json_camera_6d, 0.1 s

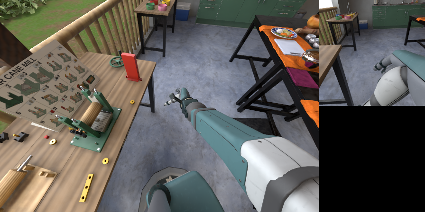R 68 -50 598, -56 8 83, 57 -69 45, 71, tips 16 -12 123, 16 104 124, 6 44 75. Base. Head 68 57. Camera 1337, 0 -54 -84
{"arm": {"position": [0.068, -0.050, 0.598], "rotation": [-0.607, -0.719, -0.340, 0.567, -0.691, 0.448], "gripper": 0.071, "thumb": [0.016, -0.012, 0.123], "index": [0.016, 0.104, 0.124], "middle": [0.006, 0.044, 0.075]}, "base": [0.000, 0.000, 0.000], "head": [1.193, 1.000]}

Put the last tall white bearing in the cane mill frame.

{"arm": {"position": [0.068, -0.047, 0.600], "rotation": [-0.632, -0.704, -0.325, 0.553, -0.703, 0.447], "gripper": 0.065, "thumb": [0.016, -0.006, 0.124], "index": [0.016, 0.100, 0.125], "middle": [0.006, 0.044, 0.075]}, "base": [0.000, 0.000, 0.000], "head": [1.193, 1.000]}
